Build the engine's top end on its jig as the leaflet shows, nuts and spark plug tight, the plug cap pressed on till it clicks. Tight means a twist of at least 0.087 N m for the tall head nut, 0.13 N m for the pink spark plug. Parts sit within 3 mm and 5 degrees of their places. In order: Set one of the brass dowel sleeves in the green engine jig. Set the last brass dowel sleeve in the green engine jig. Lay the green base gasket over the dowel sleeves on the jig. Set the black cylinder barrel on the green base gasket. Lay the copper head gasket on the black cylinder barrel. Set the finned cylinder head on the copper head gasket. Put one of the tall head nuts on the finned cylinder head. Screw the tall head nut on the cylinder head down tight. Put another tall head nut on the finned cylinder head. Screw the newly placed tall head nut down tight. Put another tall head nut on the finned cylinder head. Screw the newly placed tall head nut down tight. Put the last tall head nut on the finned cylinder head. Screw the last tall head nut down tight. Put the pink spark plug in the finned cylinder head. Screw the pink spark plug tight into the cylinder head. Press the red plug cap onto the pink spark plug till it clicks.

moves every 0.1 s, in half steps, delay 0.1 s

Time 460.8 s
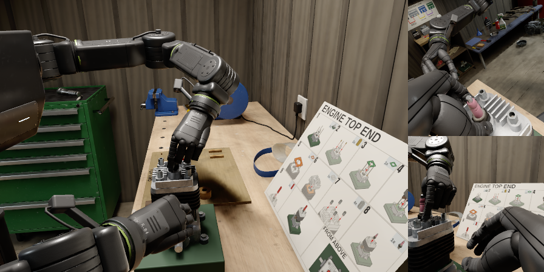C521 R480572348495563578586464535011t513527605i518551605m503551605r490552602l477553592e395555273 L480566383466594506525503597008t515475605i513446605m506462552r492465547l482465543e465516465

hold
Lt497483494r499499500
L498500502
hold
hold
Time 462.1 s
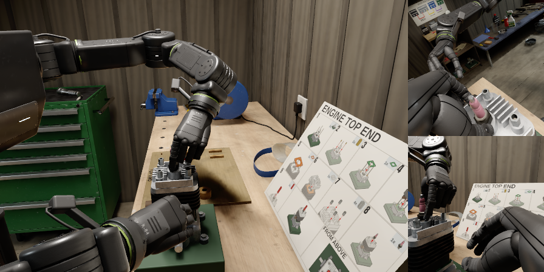C521 R480572347495562578586464535011t513527605i518551605m503551605r490552602l477553592e395555273 L481566383466594501506501600013t514478605i513443605m506462552r491464547l482465543e463515470

L494498509500380498500i500499500e458418567
L494496509498386500500t500502500m500501502r500500501l500500501e460390539
L493496505496402499500t499502499i499500500m500501505l500501503e469382504
L491496504496420499500i499499500r500502505l500501502e478406487
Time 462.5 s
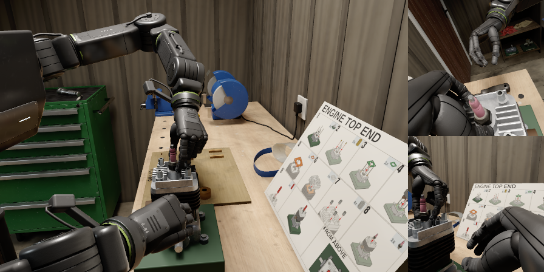C521 R480572348495563578586464535011t513527605i518551605m503551605r490552602l477553592e395555273 L481566384473594481445501584015t514480605i513442605m506463555r491464548l481466544e456499478

L489498502498428502500m499500505r500501503l501501504e489456494
L489500502500420502500t499500500m499500505r501502504e501510506
L491500502500394500500r501501503e517544495
L495496503499368496500m500500503l500500501e535542460
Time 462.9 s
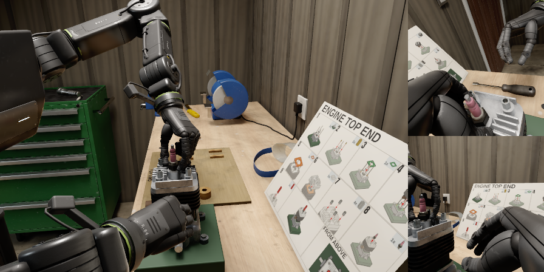C521 R480572347495562578586464535011t513527605i518551605m503551605r490552602l477553592e395555273 L480567384483594471414500550016t513480604i513441605m505463561r492467553l482467548e455496478

L496494501497350495500r500500502l500500501e546510401
L495492497497368493500l500500501e542474374
L495494497499414494500l500500502e525466395
hold
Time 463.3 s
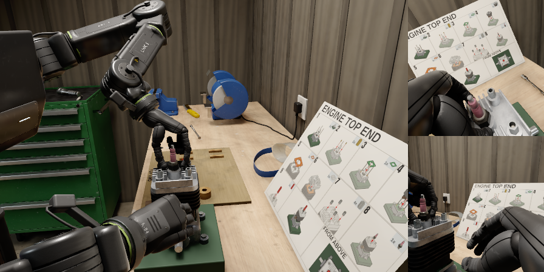C521 R480572347495563578586464535011t513527605i518551605m503551605r490552602l477553592e395555273 L480566384509594466402502479016t513480604i513441605m505463562r492467555l482467549e462495462

L497500504502486498500
hold
hold
L500498502500502500500t500499500i500501500e498494500
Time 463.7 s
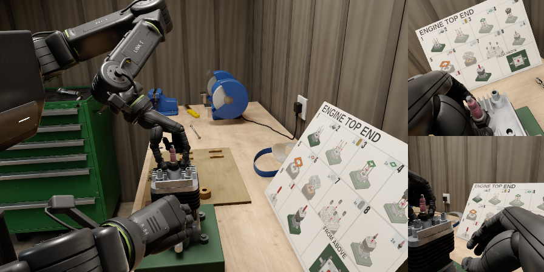C521 R480572348495563578586464535011t513527605i518551605m503551605r490552602l477553592e395555273 L480566384512594467404503474016t513480604i513441605m505463562r492467555l482467550e462494459

L500498502500504500500t500496500i500504500e495488503
L499498504500506500500e495488505
L497498504500512500500t500496500i500504500
L499498504500540500500t500501500i500504500
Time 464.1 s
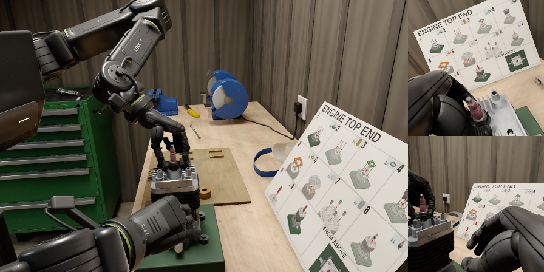C521 R480572347495562578586464535011t513527605i518551605m503551605r490552602l477553592e395555273 L480566384511594467403503477011t513477604i513444605m505463562r492467555l482467550e461493460

L504500503500572500500i500504500e476502577
L505500503500606502500t500497499
L503500505500624502500t500489497i501509497m500500498r500499499l500500498e463512593
L502498502498612500500t500483495i502514495m500500497r500500497
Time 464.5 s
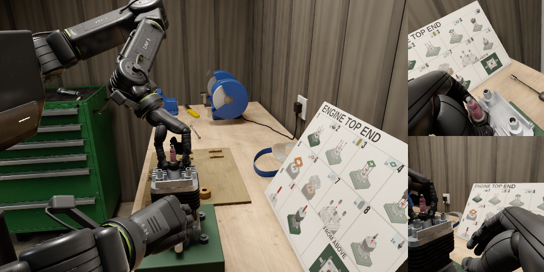C521 R480572347495562578586464535011t513527605i518551605m503551605r490552602l477553592e395555273 L480567384492594468404501526010t514477604i513446606m505463562r492466555l482467550e457493473

L502496502496584499500t500484495i503515494l501500498
L500496500496560499500t500487496i503516494m500500497r500500498l501500498
L500496500498546500500r500500498
L500496500498542500500m500500497r500500498l500500498e494448460
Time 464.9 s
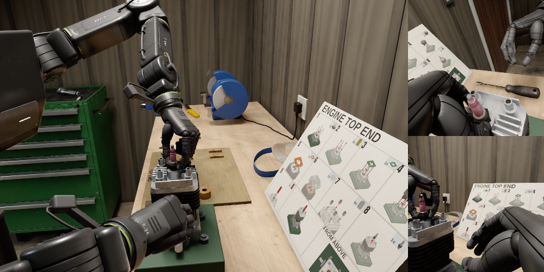C521 R480572347495563578587464535011t513527605i518551605m503551605r490552602l477553592e395555273 L480567384479594473423501564007t514474603i513446605m505463558r492466552l483467547e454489474

L502494498498540498500r500500498l500500498
L501494496498542498500m500500498r500500498
L501496496498560500500t499488497i502514496m500500498r499500498l500500498e527636550
L500498498500584500500t499489497i501510497m500500498r499499498
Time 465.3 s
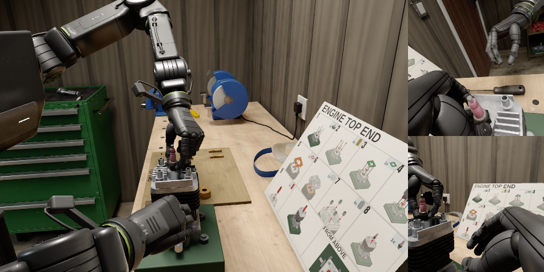C521 R480572347495563578586464535011t513527605i518551605m503551605r490552602l477553592e395555273 L481566383474594479442502581008t513476604i513448604m505463555r492467549l482467545e456494475

L502498500498606502500t501486496i502511497m500500498l500499498
L500498498498626502500t500485496i502513496m500499498
L497496495495628503500i502515495r500499499e547574407
L497496495495596503500i502516494l500499499
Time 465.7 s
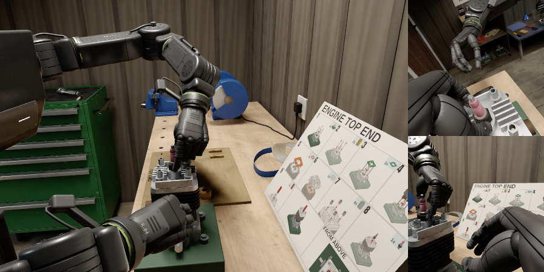C521 R480572347495563578586464535011t513527605i518551605m503551605r490552602l477553592e395555273 L481566384466594500502501600007t514474604i513446605m505462553r491465548l482466543e462514471

Lr500499499
L496496501500520500500
hold
Lt498488496i502513496r500499500
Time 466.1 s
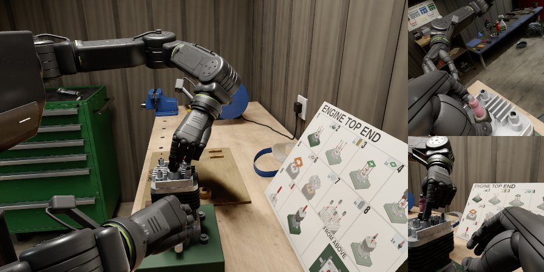C521 R480572347495563578586464535011t513527605i518551605m503551605r490552602l477553592e395555273 L481566383465594506525503597008t513475604i513447605m505462553r492465547l482465542e465516465

L497498504t499491497i502511497
L497498504500498500500t500495499i501505499
L497498504500496500500t501500500i500501500r500501500
L497498504500494500500t500501500i500500499
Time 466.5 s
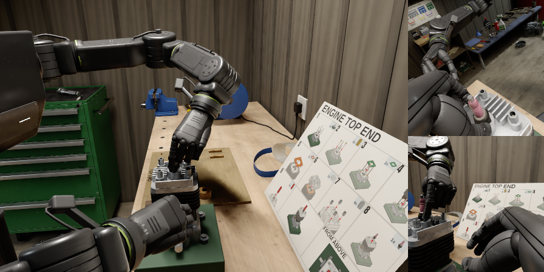C521 R480572347495563578586464535011t513527605i518551605m503551605r490552602l477553592e395555273 L481566383465594506525503597009t513475604i513445606m505462553r492464547l482465542e465516465

L497498504500492498500t500502500i500499500
L499498504500472498500t500502500i500499500
L499500506500442498500t500503500i500497500
L498500508500410500500e467464573
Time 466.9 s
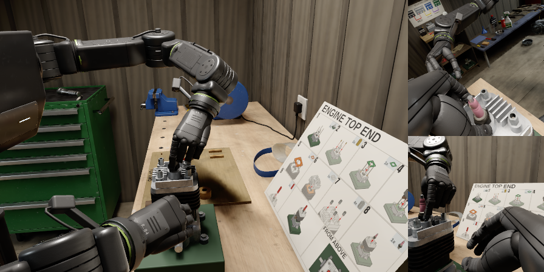C521 R480572347495562578586464535011t513527605i518551605m503551605r490552602l477553592e395555273 L481566383466594502511502599013t513478605i512443605m505462553r492465547l482465542e463515469

L498500510500386500500e459434573
L494498509498382500500t500502500m500501503r500500502l500500502
L493496505496398499500t500501500m500500505r500501503l500501503
L491494502496420499500m500500505r500501506l501502505
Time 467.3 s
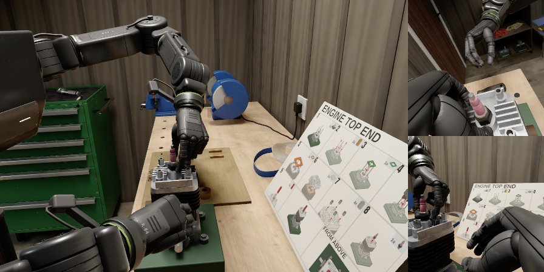C521 R480572348495563578586464535011t513527605i518551605m503551605r490552602l477553592e395555273 L481567384472594482450501586016t513480604i512441605m505463555r492465549l481465544e457502478

L491496502498434500500m500500505l500501503e484418480
L491498502500438502500m500500502e492476500
L491500504500426500500m500500502r500500502l500500501e505540517
L495498505500398500500m500500502r500500502l501501503e518558504
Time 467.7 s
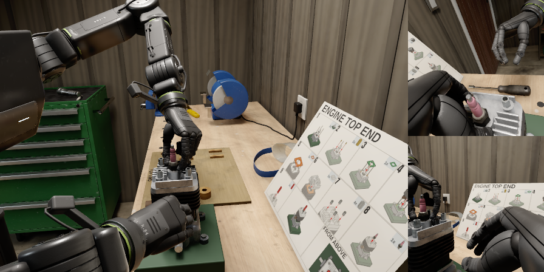C521 R480572347495562578586464535011t513527605i518551605m503551605r490552602l477553592e395555273 L480567384479594473421501562016t513480604i513441605m505463559r492466553l481466547e455494477

L497496504499370496500r500500502
L496494499499352496500e548512402
L493492496497368493500m500500501e544474374
L495494497499414496500e526466399
